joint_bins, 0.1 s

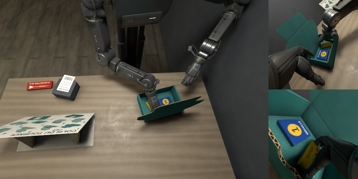R joints 12 4 -48 86 -13 -61 34, 452 26 15, 4 -8 -100, 95 31 1, 81, tips 13 -20 99, 18 100 97, 3 98 101, -10 98 98, -23 94 82. L joints 17 82 -54 129 50 -26 19, 363 232 159, 1 -12 -99, -77 63 -8, 77, tips 12 6 104, 17 -84 105, 3 -84 105, -11 -85 102, -23 -81 89. Torso joints 852. Base. Camera 675 -186 829, -41 13 -90, 23 97 4

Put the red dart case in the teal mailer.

128 128 128 128 128 128 128 255 128 129 128 128 128 128 128 128 128 128 128 128 128 128 128 128 128 128 128 128 128 128 243 128 128 128 128 128 128 128 128 128 128 128 128 128 128 128 128 128 128 128
